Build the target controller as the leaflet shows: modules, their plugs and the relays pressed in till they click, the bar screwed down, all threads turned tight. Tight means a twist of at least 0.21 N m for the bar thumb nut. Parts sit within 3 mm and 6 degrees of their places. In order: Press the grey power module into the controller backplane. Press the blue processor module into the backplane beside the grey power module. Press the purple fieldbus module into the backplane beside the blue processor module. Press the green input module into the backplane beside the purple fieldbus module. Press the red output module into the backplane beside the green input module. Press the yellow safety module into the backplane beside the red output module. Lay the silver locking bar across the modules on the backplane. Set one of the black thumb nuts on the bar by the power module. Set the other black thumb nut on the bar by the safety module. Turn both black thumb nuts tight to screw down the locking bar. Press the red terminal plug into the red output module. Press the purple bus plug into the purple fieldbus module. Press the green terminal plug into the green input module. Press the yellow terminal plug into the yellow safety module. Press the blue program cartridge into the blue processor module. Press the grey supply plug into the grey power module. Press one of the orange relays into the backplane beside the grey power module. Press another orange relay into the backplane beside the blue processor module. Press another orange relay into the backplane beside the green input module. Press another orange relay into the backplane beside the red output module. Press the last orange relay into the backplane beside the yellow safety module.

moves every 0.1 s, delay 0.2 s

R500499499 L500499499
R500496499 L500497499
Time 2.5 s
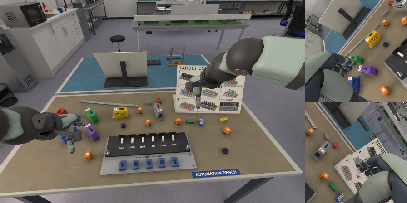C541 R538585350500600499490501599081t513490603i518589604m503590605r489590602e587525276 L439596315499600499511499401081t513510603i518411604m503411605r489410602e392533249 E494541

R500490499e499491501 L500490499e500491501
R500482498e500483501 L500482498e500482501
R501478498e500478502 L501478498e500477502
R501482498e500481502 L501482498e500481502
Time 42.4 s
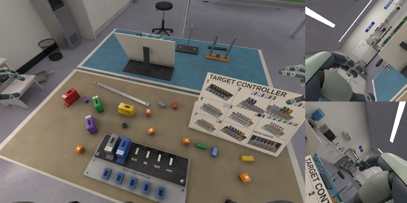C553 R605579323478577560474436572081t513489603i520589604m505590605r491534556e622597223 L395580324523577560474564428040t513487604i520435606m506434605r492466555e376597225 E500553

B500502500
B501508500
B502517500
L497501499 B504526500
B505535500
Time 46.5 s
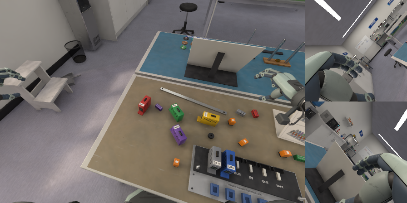C553 R591591333496584554493446584061t513502605i520576605m505577605r491534556e626584232 L395580324523577560474564428040t513487604i520435606m506434605r492466555e376597225 E500553

R472521519493516501500t500502500i500499500m500499500r500500499
R472521519493515501500
R471521518493515501500r500500501
R469522514493515502500
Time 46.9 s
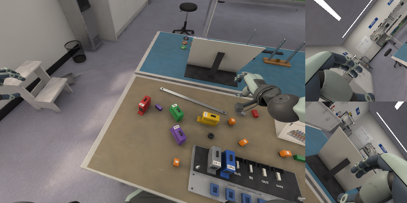C553 R578601342508590543514456589048t513511605i520571606m505572605r491534555e621558257 L395580324522577560474564428040t513487604i520435606m506434605r492466555e376597224 E500553

R468523509494515502500e430454566
R468523501494515502500t500499500e422460555
R470522494494516503500e420468542
R472522487494516504500e424479530
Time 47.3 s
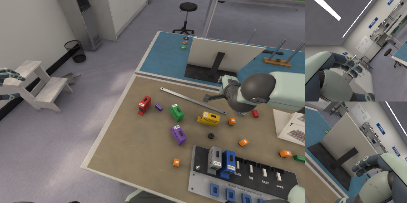C553 R567610346514593533531464588055t513506605i520573605m505574605r491534555e594538284 L395580324523577560474564428040t513487604i520435606m506434605r492466555e377597224 E500553

R474523482494516504500e430487521
R475522478494515504500e436492514
R476521477495515505500e441495508
R476521477495515505500e445497504
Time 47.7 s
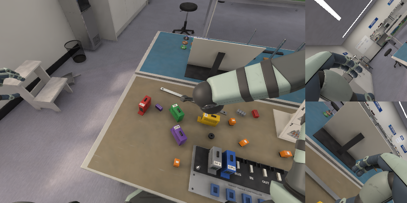C553 R554621339515597520554475580056t513505605i520573605m505574605r491534555e566531294 L395580324523577560474564428040t513487604i520435606m506434605r492466555e377597224 E500553

R476522477494516505500e449500500
R476522476494516505500e453503498
R477521477496515506500e464507499
R477520478496515506500
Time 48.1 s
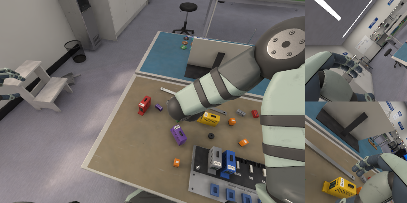C553 R545629331513599511570483569056t513505605i520573605m505574605r491534555e544531295 L395580324523577560474564428040t513487604i520435606m506434605r492466555e377597224 E500553

R480519480496515506500
R483518482496514507500
R486516485497514507500
R491514490498510505500
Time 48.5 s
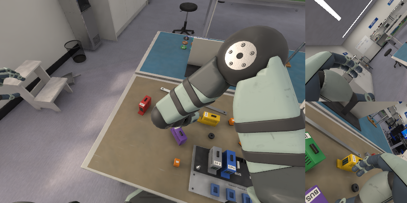C553 R535638322506600503585493552056t513505605i520573605m505574605r491534555e537536296 L395580324523577560474564428040t513487604i520435606m506434605r492466555e377597224 E500553

R495512493499506503500
R499508496499503501500
hold
hold
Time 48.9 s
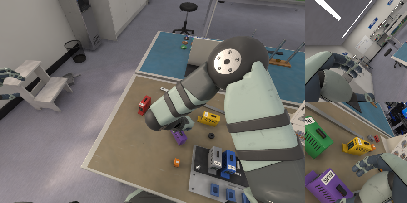C553 R531643318500600500591500541056t513505605i520573605m505574605r491534555e536540298 L395580324523577560474564428040t513487604i520435606m506434605r492466555e377597224 E500553

R501499499
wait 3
R502499499
hold
hold
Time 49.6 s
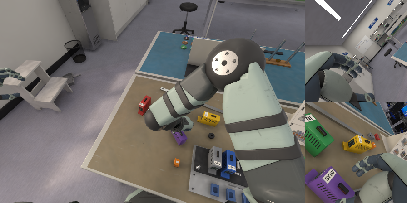C553 R531644318500600500591500541056t513505605i520573605m505574605r491534555e536540298 L395580324523577560474564428040t513487604i520435606m506434605r492466555e377597224 E500553

hold
R502510500501501500500t500502500i500497500m500496500
R503520501501502501500t500504500i500496500m500495500
R503524500i500495500m500495500
R502519500t500504500i500495500m500495500
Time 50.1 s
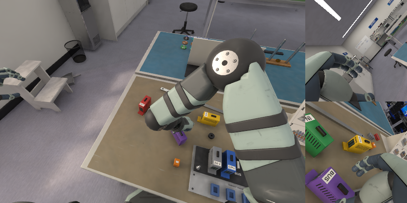C553 R532648319500600500592500540052t513507605i520571605m505571605r491534555e535543300 L395580324523577560474564428040t513487604i520435606m506434605r492466555e377597224 E500553

R501511499500500500500t500504500i500495500m500495500
Rt500504500i500495500m500495500
Rt500504500i500495500m500495500
Rt500504500i500495500m500495500
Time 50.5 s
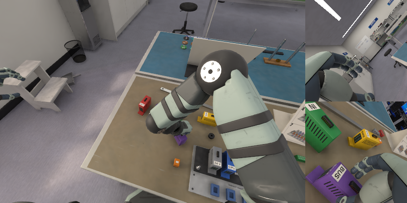C553 R532653318500600500592500539042t513511605i520566605m505566605r491534555e534548301 L395580324523577560474564428040t513487604i520435606m506434605r492466555e377597224 E500553

Rt500504500i500495500m500495500
Rt500504500i500495500m500495500
Rt500505500i500494500m500495500
Rt500505499i500498499m500498499
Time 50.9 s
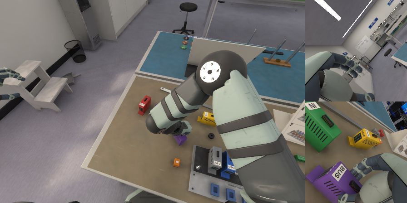C553 R532653319500600500592500539032t513515605i520560606m505560605r491534555e534547301 L395580324523577560474564428040t513487604i520435606m506434605r492466555e377597224 E500553

Rt501514497i500494498m500495498r500500498
Rt502522494i499491497m500491496
R501497499t502523494i499489497m499490496r500500497
R501486499t502523494i498487497m499488496
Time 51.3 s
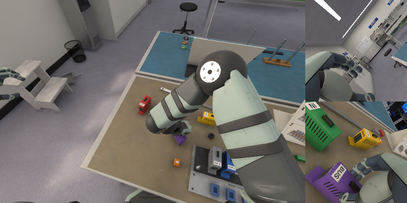C553 R532653318499600500592500539029t513517604i520559605m506559605r491534554e534547301 L395580324523577560474564428040t513487604i520435606m506434605r492466555e377597224 E500553

R501474499500499500500r500500498
R501464499500495500500r500500498
R501458498500490499500r500500498
R501454498501485499500e515464481
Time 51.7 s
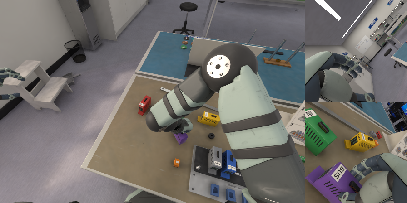C553 R532644318499600500591500542028t513517605i519558605m505558605r491534552e536540298 L395580324523577560474564428040t513487604i520435606m506434605r492466555e377597224 E500553

R501454498501482499500t501524493r500500498
R502456500501482499500
R504456501500481499500
R510459505500481500500r500501498
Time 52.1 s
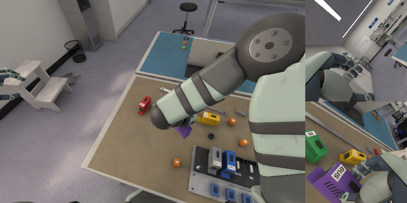C553 R532623319501600502577498564028t513517605i519558605m505558605r491534549e544525289 L395580324523577560474564428040t513487604i520435606m506434605r492466555e377597224 E500553

R519464510501481500500
R529475516501482499500
R535485520501481499500
R538493522501481500500r500501499e560509491
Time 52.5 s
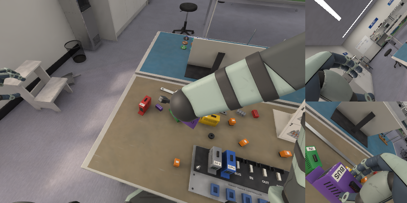C553 R539611323501600502559497581028t513517605i519558605m505558605r491535547e561515280 L395580324523577560474564428040t513487604i520435606m506434605r492466555e377597224 E500553

R538497522501481500500e562516490
R539499522501481499500e561522487
R539499521502481499500
R540499519502481499500
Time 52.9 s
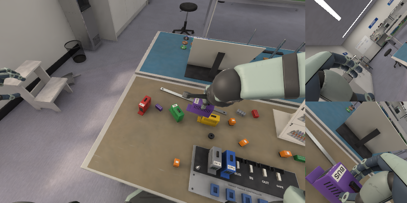C553 R554609333501600503535497593028t513517605i519558605m505558605r491536547e586521274 L395580324523577560474564428040t513487604i520435606m506434605r492466555e377597224 E500553

R542499515502481499500
R540499500502481499500
R537499484501480500500e553548455
R527499469501480500500e551564452
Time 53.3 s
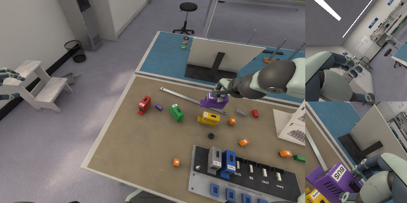C553 R571609338501600506510494599028t513517605i519558605m505558605r491536547e608534262 L395580324523577560474564428040t513487604i520435606m506434605r492466555e377597224 E500553

R518500460501481500500e541577456
R513500456502480500500e527589462
R511500457501480500500e514589472
R509500462501483499500e502570481
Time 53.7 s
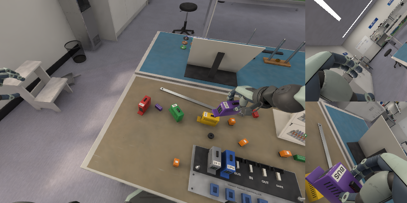C553 R580609324498600507482492598028t513517605i519558605m505558605r491536547e625565244 L395580324523577560474564428040t513487604i520435606m506434605r492466555e376597224 E500553

R510500465500486499500e497548482
R510500465500486500500e497525473
R511500462500484500500e497513463
R513500458500483499500e495508459
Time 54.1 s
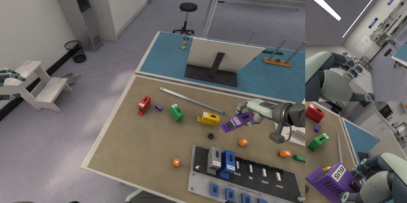C553 R584609308496600508458491590028t513517605i519558605m505558605r491536547e625588234 L395580324523577560474564428040t513487604i520435606m506434605r492466555e376597224 E500553

R514499456501482500500e493503459
R513502456501481500500e491500457
R512509459501481500500e489499459
R510517464501481500500e489498466
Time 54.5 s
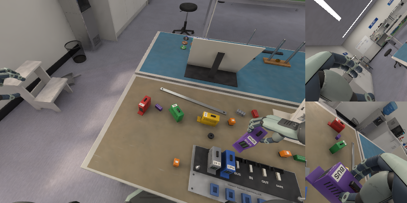C553 R588610293494599508438490578028t513517605i519558605m505558605r491536547e622591217 L395580324523577560474564428040t513487604i520435606m506434605r492466555e376597225 E500553

R508529473500481500500e491492472
R505537483500481501500e495484481
R503541492500481501500e501479494
R502539498501482500500e506478506
